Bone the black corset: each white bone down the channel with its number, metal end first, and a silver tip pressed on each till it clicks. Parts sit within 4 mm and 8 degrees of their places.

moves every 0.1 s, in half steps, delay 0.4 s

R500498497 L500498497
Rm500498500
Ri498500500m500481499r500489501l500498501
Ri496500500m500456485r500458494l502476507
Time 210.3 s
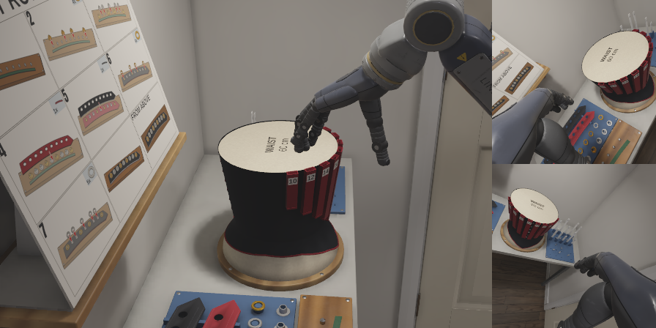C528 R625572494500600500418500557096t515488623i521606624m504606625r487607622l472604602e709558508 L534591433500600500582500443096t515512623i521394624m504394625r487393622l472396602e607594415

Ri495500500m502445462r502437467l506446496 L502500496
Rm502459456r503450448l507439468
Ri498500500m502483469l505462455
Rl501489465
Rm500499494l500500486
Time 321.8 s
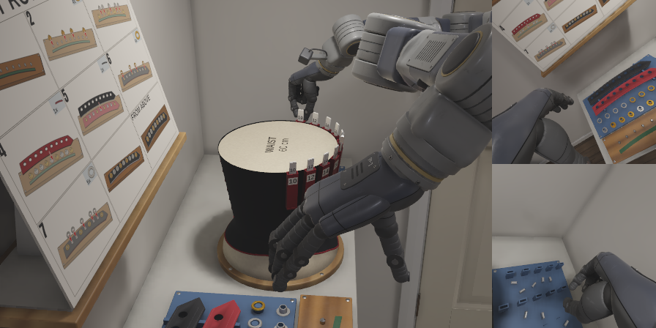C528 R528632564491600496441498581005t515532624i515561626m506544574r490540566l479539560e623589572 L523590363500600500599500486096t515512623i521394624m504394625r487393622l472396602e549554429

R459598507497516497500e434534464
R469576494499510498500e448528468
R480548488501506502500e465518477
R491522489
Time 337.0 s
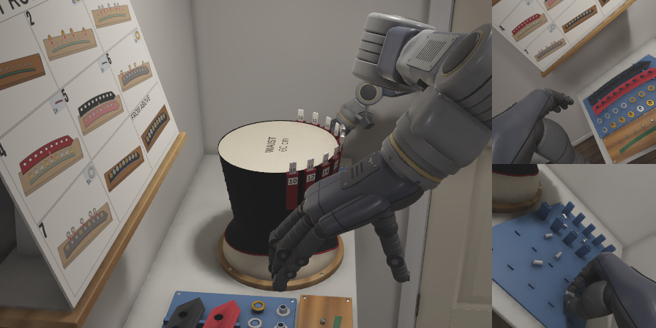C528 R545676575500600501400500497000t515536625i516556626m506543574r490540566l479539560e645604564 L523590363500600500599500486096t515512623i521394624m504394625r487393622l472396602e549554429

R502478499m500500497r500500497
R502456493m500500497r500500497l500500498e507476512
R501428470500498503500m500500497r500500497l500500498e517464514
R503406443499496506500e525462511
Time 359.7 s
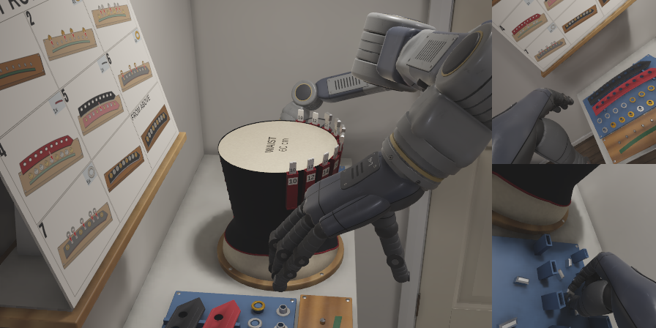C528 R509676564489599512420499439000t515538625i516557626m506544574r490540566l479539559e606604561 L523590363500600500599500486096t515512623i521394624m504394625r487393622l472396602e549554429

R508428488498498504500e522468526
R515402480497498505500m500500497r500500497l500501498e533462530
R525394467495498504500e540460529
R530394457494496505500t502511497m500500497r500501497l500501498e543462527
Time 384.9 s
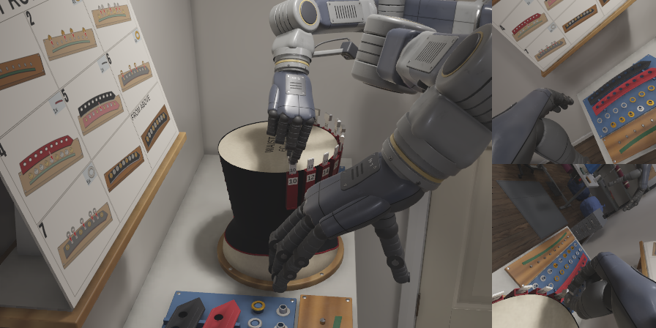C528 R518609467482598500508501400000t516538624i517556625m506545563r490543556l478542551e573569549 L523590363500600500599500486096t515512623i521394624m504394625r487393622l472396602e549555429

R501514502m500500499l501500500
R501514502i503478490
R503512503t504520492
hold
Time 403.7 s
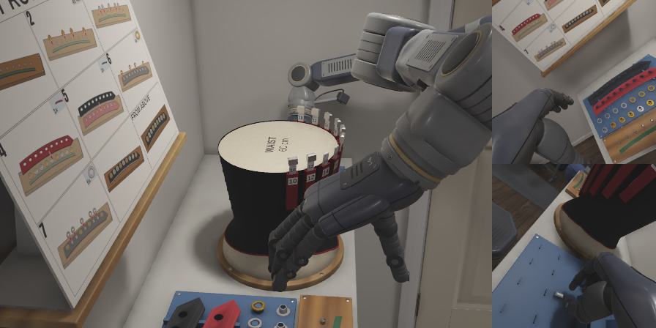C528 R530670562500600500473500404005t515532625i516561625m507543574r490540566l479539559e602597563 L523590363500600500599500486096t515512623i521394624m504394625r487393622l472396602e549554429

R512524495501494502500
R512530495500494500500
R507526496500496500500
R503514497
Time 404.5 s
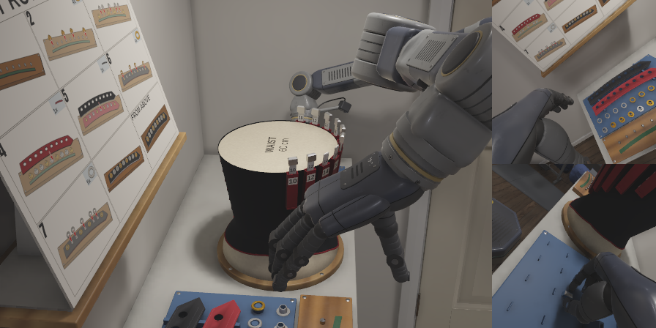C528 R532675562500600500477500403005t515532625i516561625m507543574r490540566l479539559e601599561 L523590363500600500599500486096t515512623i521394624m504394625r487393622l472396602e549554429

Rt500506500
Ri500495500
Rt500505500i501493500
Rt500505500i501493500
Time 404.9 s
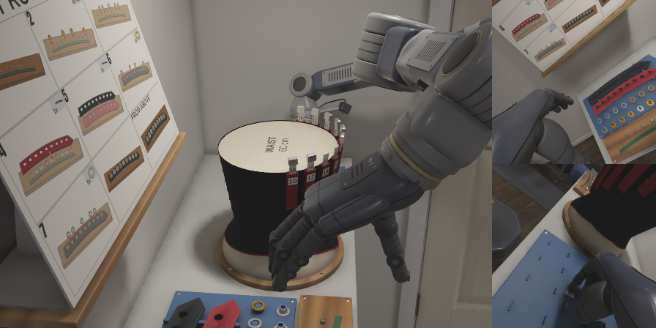C528 R532676562500600500477500403005t515532625i516561625m507543574r490540566l479539559e601600561 L523590363500600500599500486096t515512623i521394624m504394625r487393622l472396602e549554429

R502498499t500504498i501495498
Rt500509496i501491496m500500498r500500497l500500498
Rt501512495i502491496m500500497
Rt501514495i501493496m500500497r500500497l501500497
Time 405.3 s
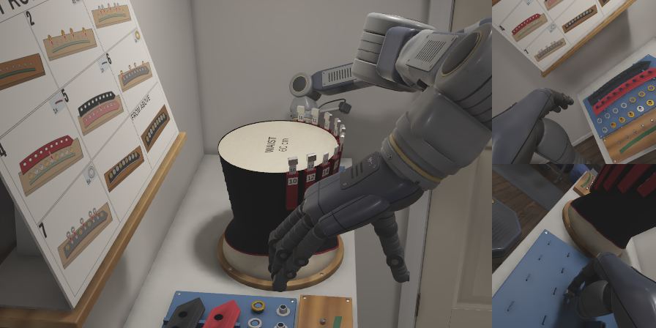C528 R532676561500600500477500403000t515537625i516557626m507543574r490540566l479539559e601600561 L523590363500600500599500486096t515512623i521394624m504394625r487393622l472396602e549554429

Rt502512496i501495497m500500497r500500497
R503494497i501493496m500500497r500500497l501500498
R503478497t502510497i502491496m500500497r500500497l500500498
R502454499501496502500
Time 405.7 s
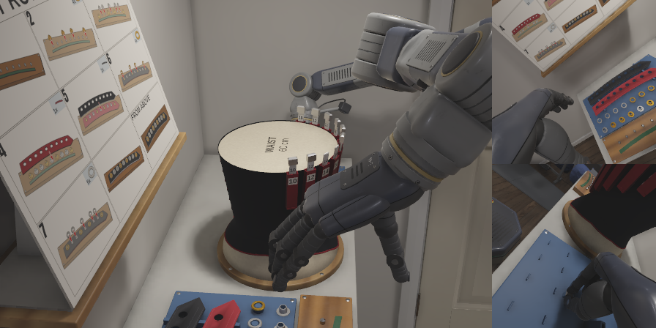C528 R532676562500600500477500403000t515536625i517553626m507543572r490540563l479540558e601600561 L523590363500600500599500486096t515512623i521394624m504394625r487393622l472396602e549554429

R500420497501492502500m500500497r500500497l500500498e506462523
R501390494500486500500
R504376489502482499500m500500497r500501498l500501498
R503376482502482499500e500444518
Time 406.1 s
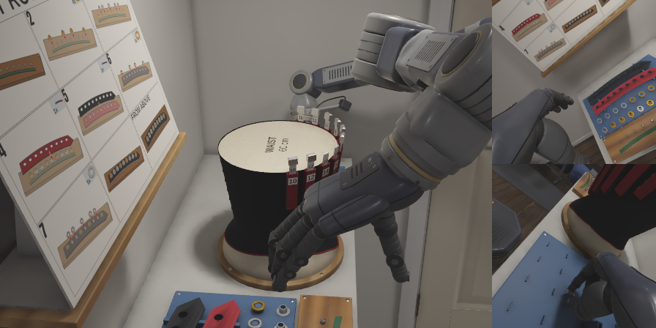C528 R532673562500600500478500403000t515538624i516555625m507543568r490540560l479540555e602599562 L523590363500600500599500486096t515512623i521394624m504394625r487393622l472396602e549554429

R502376477500482500500e494440515
R504378471500480500500m500501498r499501499l500501499e488442510
R503382459502478499500e484446503
R502386446502476499500e477448498
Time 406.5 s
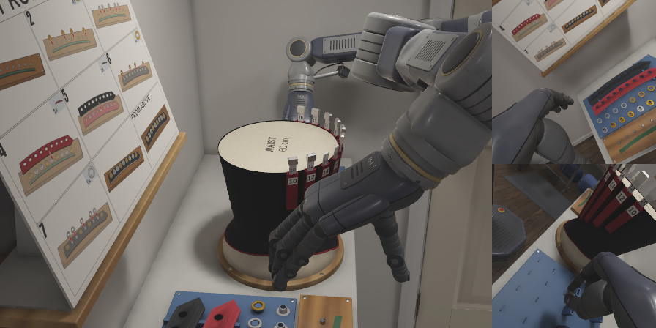C528 R532650560499600501488501401000t516538624i517556625m507543565r491540558l479540553e604590567 L523590363500600500599500486096t515512623i521394624m504394625r487393622l472396602e549554429

R504394432502474499500m500501500r500501499e475448495
R504404419503474500500
R504422404501474502500
R506440391500476500500e462474482
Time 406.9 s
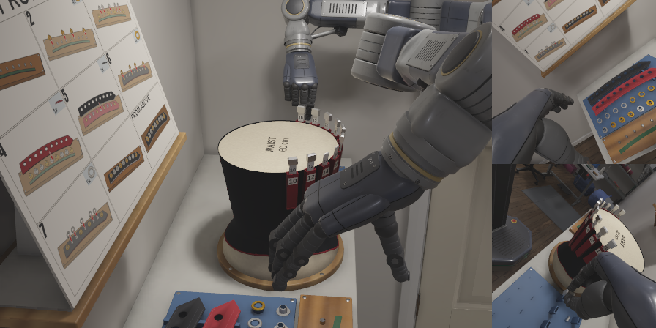C528 R532624553499600502504502400000t516538624i517556625m507544563r490541557l478541552e603577570 L523590363500600500599500486096t515512623i521394624m504394625r487393622l472396602e549554429

R507462383502476499500e458482477
R506478378501478502500e449488472
R505492374500478500500e446494466
R505498374500480500500e445498462
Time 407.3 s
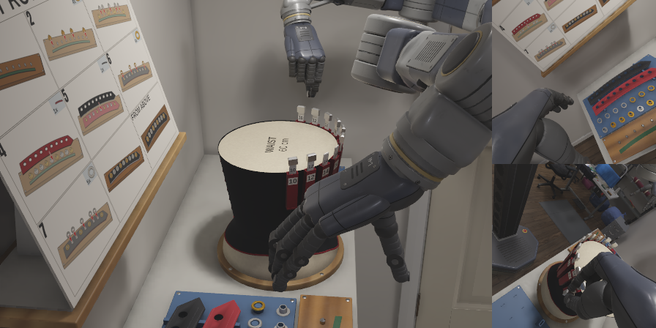C528 R533605535498600504524504403000t516538624i517556625m507545563r490542556l478541551e598568568 L523590363500600500599500486096t515512623i521394624m504394625r487393622l472396602e549555429

R506502376501480502500e438504453
R506500376501480502500e438500447
R506504376500480500500e435498437
R507506386498480501500e442498436
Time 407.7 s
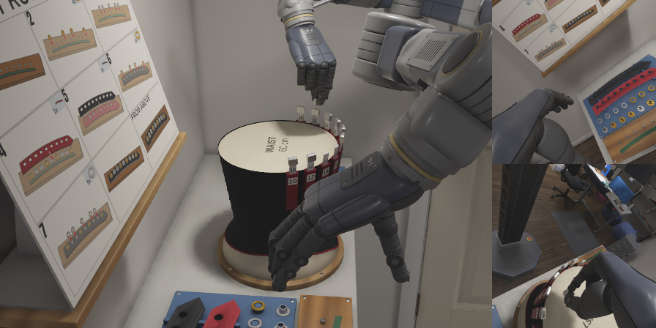C528 R534601508498600505540505408000t516538624i517556625m507545563r490542556l478541551e589564563 L523590363500600500599500486096t515512623i521394624m504394625r487393622l472396602e549554429

R505514421500486503500
R502520462500492503500
R501516489
hold
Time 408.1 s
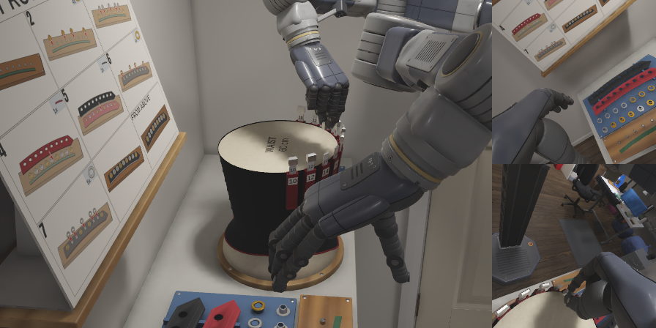C528 R534601485497600505552506415000t516538624i517556625m507545563r490542556l478541551e575564551 L523590363500600500599500486096t515512623i521394624m504394625r487393622l472396602e549554429

hold
Rt503509497r500501500
hold
hold
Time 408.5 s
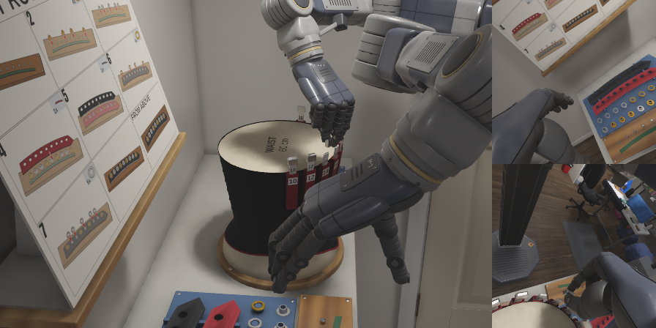C528 R535605473495600505558507419000t516538624i517556625m507545563r490542556l478541551e570565545 L523590363500600500599500486096t515512623i521394624m504394625r487393622l472396602e549554429

hold
R503500503
hold
R503500500
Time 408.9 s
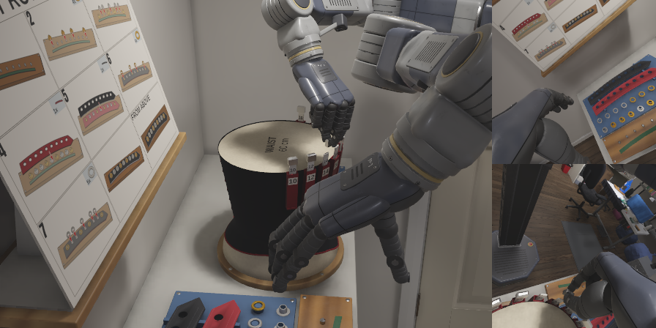C528 R535605473495600505558507419000t517538624i517556625m507545563r490543556l478541551e570565545 L523590363500600500599500486096t515512623i521394624m504394625r487393622l472396602e549554429

hold
hold
R501506502500492500500
R500512503500486500500
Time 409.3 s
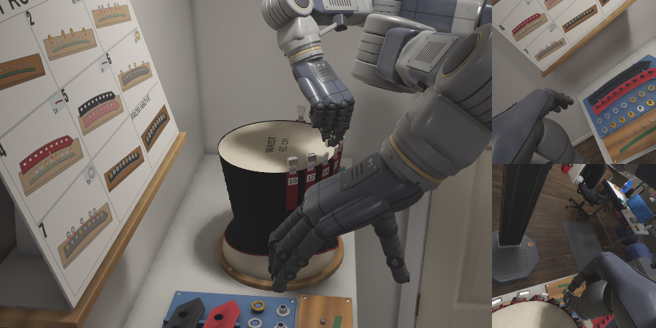C528 R535605474495600505558507419000t517538624i517556625m507545563r490543556l478541551e570565545 L523590363500600500599500486096t515512623i521394624m504394625r487393622l472396602e549554429

R498514501498484501500
R498514501498484501500t500510497
R500512503
R501508502
R501504502500500500500
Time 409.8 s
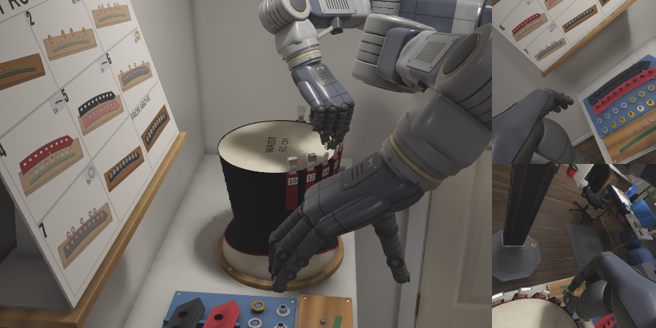C528 R534607474495600504563507423000t517538624i517556625m507545563r490543556l478541551e569566544 L523590363500600500599500486096t515512623i521394624m504394625r487393622l472396602e549554429

R501504502
hold
hold
hold
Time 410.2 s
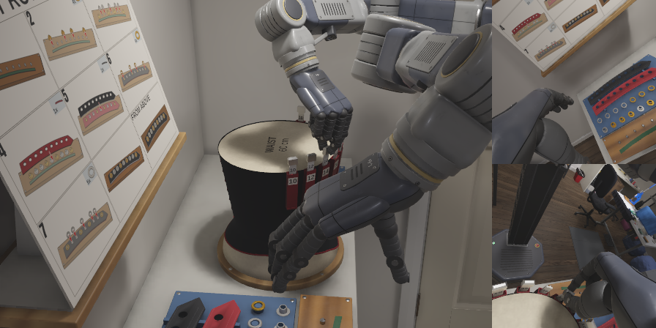C528 R533609474494600503568507427000t516538624i517556625m507545563r490543556l478541551e568568543 L523590363500600500599500486096t515512623i521394624m504394625r487393622l472396602e549554429

R503504500t502515494i502485494
R501506502t502521491i503479491
R501508502t503522491i504478490e499498498
R501510502t502521491
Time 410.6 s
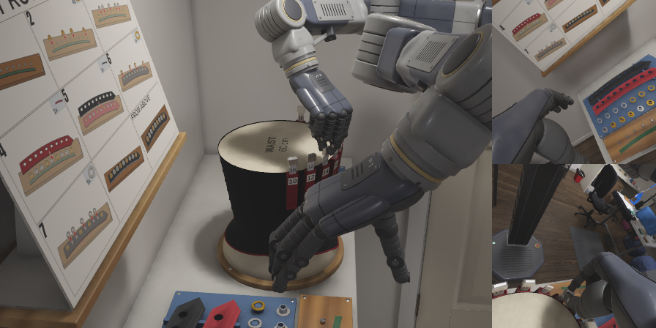C528 R533610474494600503568506427000t516538624i517556625m507545563r490543556l478541551e568568543 L523590363500600500599500486096t515512623i521394624m504394625r487393622l472396602e549554429

R501512502
R501514502
R500512500
R500512500
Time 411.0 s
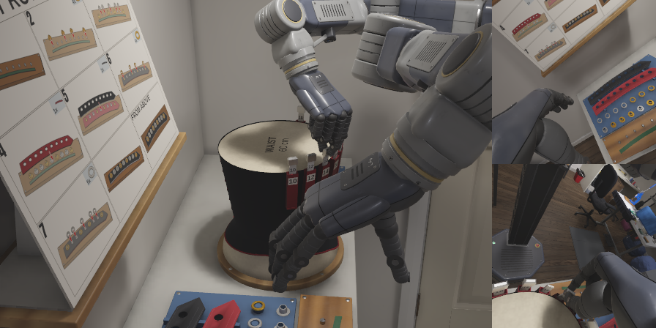C528 R533610474494600503568506427000t516540624i517556625m507545563r490543556l478541551e568568543 L523590363500600500599500486096t515512623i521394624m504394625r487393622l472396602e549554429

hold
hold
R503504500t502517493i503481492
R503498500t502514495i503484494
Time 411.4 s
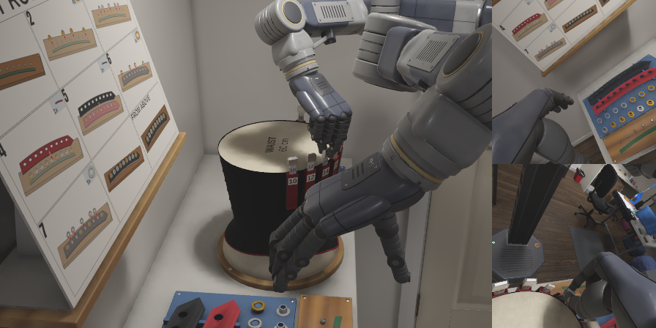C528 R533611474494600503568506427000t516540623i516555625m507545563r490543556l478541551e568568543 L523590363500600500599500486096t515512623i521394624m504394625r487393622l472396602e549554429

R503498500t501512496i500485494
Rt501512496
Rt502511496i499488495
Ri502489496
Rt502508497i501492497
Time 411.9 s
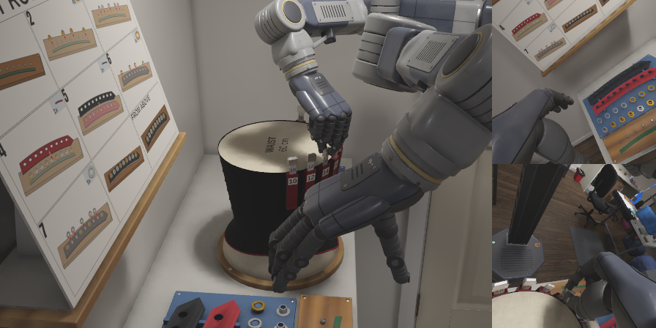C528 R533611474494600503567506426000t517539624i523554626m507545563r490543556l478541551e568568543 L523590363500600500599500486096t515512623i521394624m504394625r487393622l472396602e549554429

Rt501503499i501497499
Rt500499500i500501500
Rt500498500i500502500
Rt500497500i499503500
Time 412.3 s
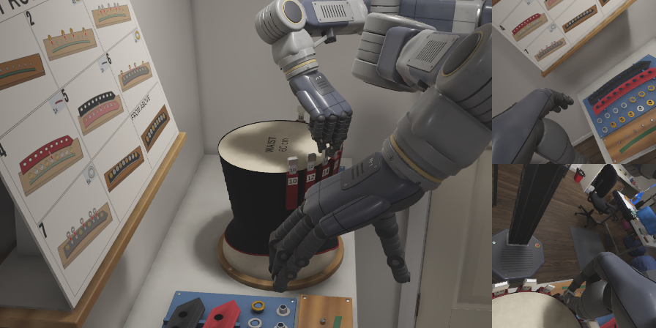C528 R533611475494600503568506427000t516538624i516555625m507545563r490543556l478541551e568568543 L523590363500600500599500486096t515512623i521394624m504394625r487393622l472396602e549554429

Rt500496500i499504500
Rt500495500i499505500m500498503r500499502l500499501
Rm500499503r500498506l500498505
Ri500503500m500499507r500499504l500499504
Rm500500504l500499503
R502496499t500497501i500503500r500500502l500500502
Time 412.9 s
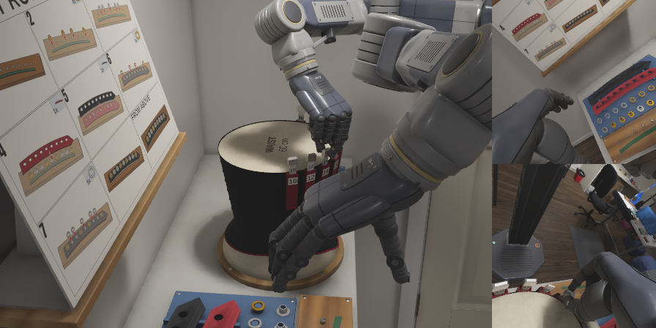C528 R533611474494600503568506427003t515534624i516559625m507545563r490543556l478541551e568568543 L523590363500600500599500486096t515512623i521394624m504394625r487393622l472396602e549554429

R503478497m500500502
R504460502500502500500t500498500l501500502
R493452532497512503500m499500502r500500502e512476518
R478454567495524504500m499500502l501500502e530476540
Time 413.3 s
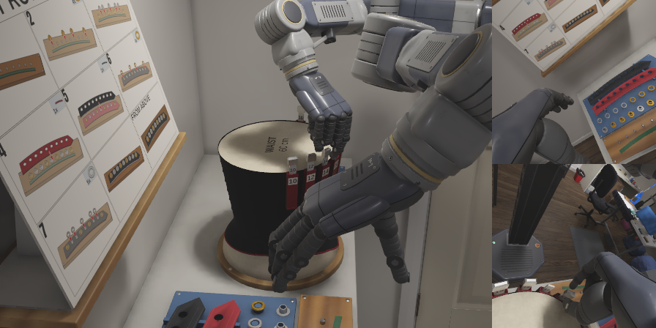C528 R533611474494600503568506427008t515531624i516563625m507544569r490541561l478540556e568568543 L523590363500600500599500486096t515512623i521394624m504394625r487393622l472396602e549554429

R465464596495530507500m500500502r500500502e539488548
R459476611494532508500m500500502e541496547
R455480615494534508500m500500502r500499501e539496541
R455484612495534507500r500499501e534496532
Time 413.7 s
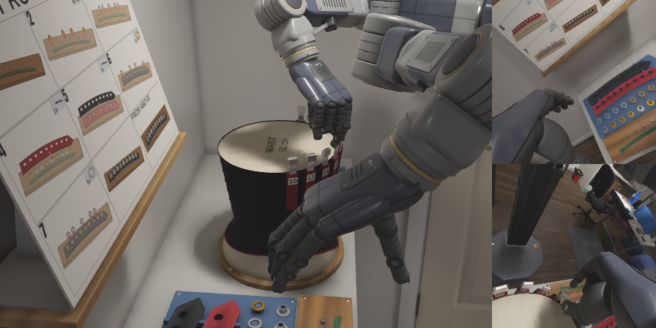C528 R533605475494600503567506426011t515528624i515565625m507544571r490541563l478539558e570565545 L523590363500600500599500486096t515512623i521394624m504394625r487393622l472396602e549554429

R457488611496534508500e533494527
R457494611498534510500e532498523
R458514607498536510500e527510520
R462538601498538510500e527522520
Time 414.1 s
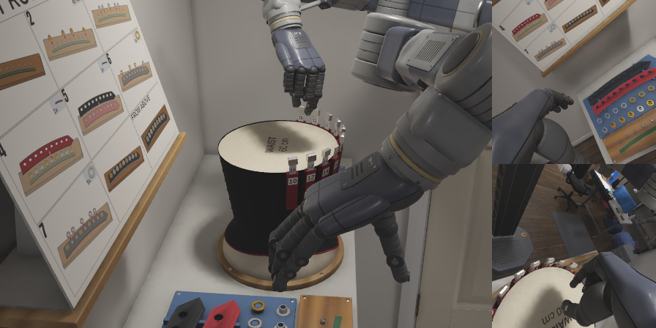C528 R523598500489599500544505411011t515528624i515566626m506543574r490541565l479539559e579563555 L523590363500600500599500486096t515512623i521394624m504394625r487393622l472396602e549554429

R467564589499540511500
R471584575499538511500
R479600559499536511500e531560516
R484610547500534510500e530562511
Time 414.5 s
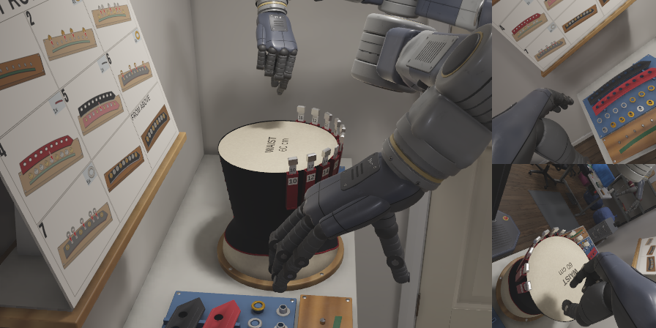C528 R513597524483599501519504402011t515528624i515566626m506543574r490540566l479540559e586563561 L523590363500600500599500486096t515512623i521394624m504394625r487393622l472396602e549554429

R490616535502530509500e528564506
R492618525502526509500e524566498
R496622517502526509500e523566494
R496622511502524509500e521564488
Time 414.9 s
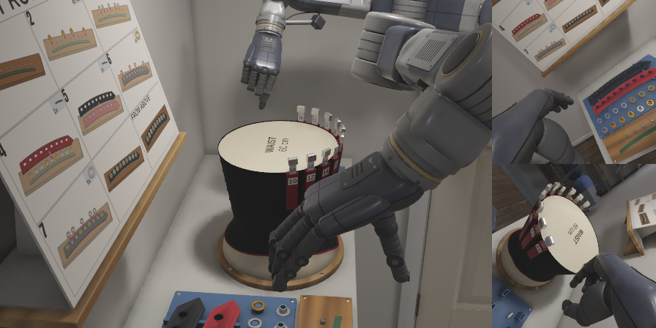C528 R507612540477597504493503400011t515528624i515566626m506543574r490540566l479540559e593573565 L523590363500600500599500486096t515512623i521394624m504394625r487393622l472396602e549554429

R499620506504522507500e517564483
R501616504502520506500e511562478
R501588502501514504500e503546479
R502558499501508502500
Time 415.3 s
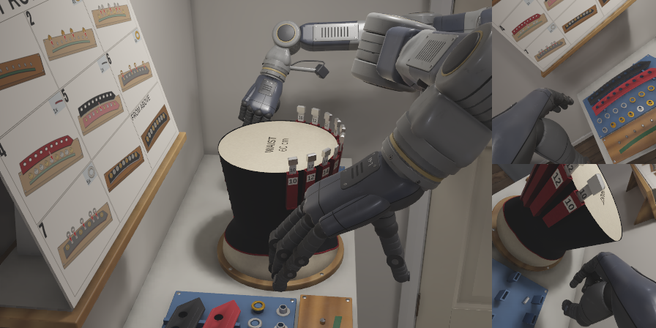C528 R503641548473595511469502405011t515528624i515566626m506543574r490540566l479540559e599588565 L523590363500600500599500486096t515512623i521394624m504394625r487393622l472396602e549554429

R503526497
R503506497
R503498497501500502500
hold
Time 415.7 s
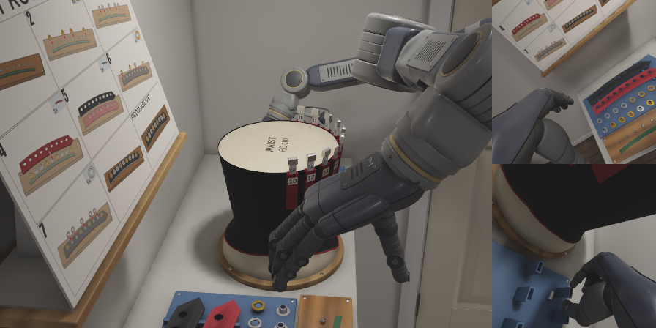C528 R503665550471594516455502411011t515528624i515566626m506543574r490540566l479540559e602600561 L523590363500600500599500486096t515512623i521394624m504394625r487393622l472396602e549554429

hold
R502496499
hold
R500496497
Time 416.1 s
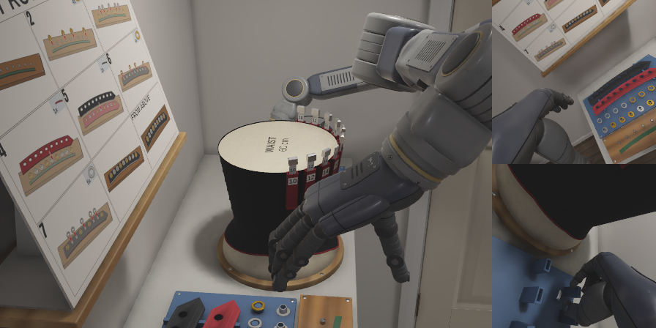C528 R503669550471594517454502411011t515528624i515566626m506543574r490540566l479540559e602602560 L523590363500600500599500486096t515512623i521394624m504394625r487393622l472396602e549554429

R500496497
hold
hold
hold
R500512500
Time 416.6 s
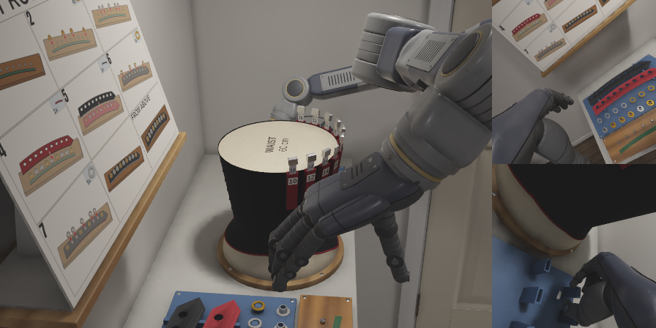C528 R503669550470594518454502411011t515528624i515566626m506543574r490540566l479540559e602602560 L523590363500600500599500486096t515512623i521394624m504394625r487393622l472396602e549554429

R500528503
R500534500
R500528500
R502516499
hold
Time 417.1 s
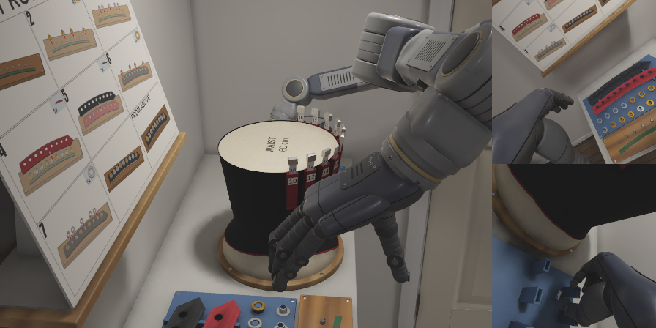C528 R503669550470594518454502411011t515528624i515566626m506543574r490540566l479540559e601602560 L523590363500600500599500486096t515512623i521394624m504394625r487393622l472396602e549554429

hold
hold
hold
hold
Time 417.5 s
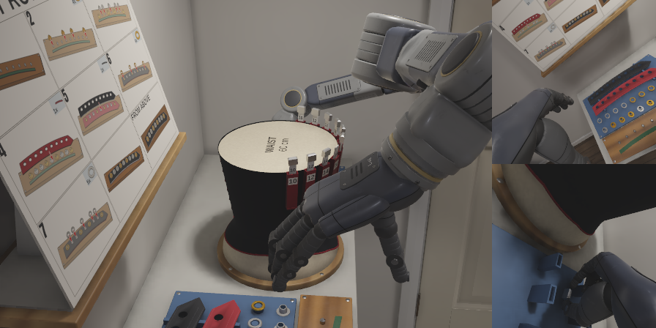C528 R502676551471594518454502411011t515528624i515566626m506543574r490540566l479540559e600605557 L523590363500600500599500486096t515512623i521394624m504394625r487393622l472396602e549554429

hold
R502500499
hold
R503498497
hold
Rt500503500i500496500
Rt500504500i500495500
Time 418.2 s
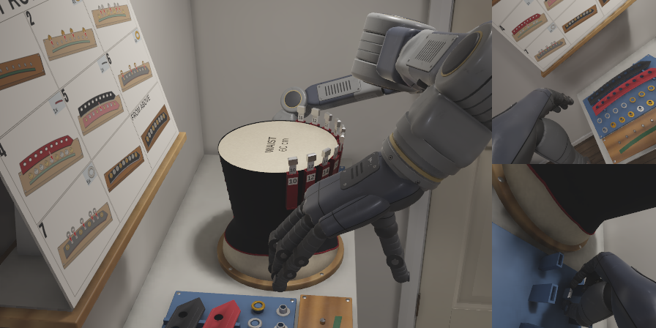C528 R502676551470594518454502411011t515528624i515566626m506543574r490540566l479540559e600605557 L523590363500600500599500486096t515512623i521394624m504394625r487393622l472396602e549554429

Rt500504500i500495500
Rt500504500i501494500
Rt500499500i500498500
Rt500504499i500495498m500500499r500500499
Rt501509497i501492496m500500497r500500497l500500497
